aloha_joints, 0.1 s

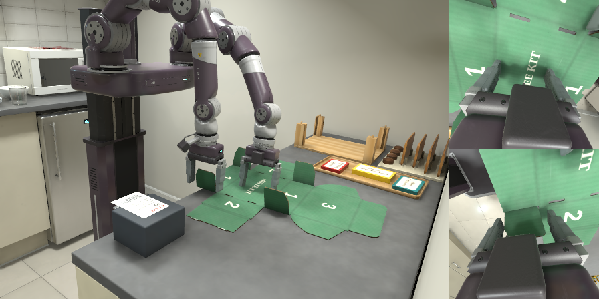R joints -10 44 47 84 -2 5 -78, 380 -132 33, 0 0 -100, 100 1 0, 93. L joints -22 70 29 47 14 32 -76, 506 -23 16, 1 -14 -99, -100 -5 0, 93. Torso joints 871. Base. Camera 896 -900 443, -48 82 -31, 85 52 5
[-0.387, 1.216, 0.513, 0.812, 0.238, 0.556, -1.329, 0.99, -0.178, 0.767, 0.817, 1.470, -0.036, 0.088, -1.365, 0.99, 0.871, 0.000, 0.000, 0.000]

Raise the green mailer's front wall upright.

[-0.384, 1.256, 0.509, 0.786, 0.257, 0.547, -1.347, 1.00, -0.188, 0.794, 0.788, 1.433, -0.007, 0.129, -1.381, 0.99, 0.870, 0.000, 0.000, 0.000]
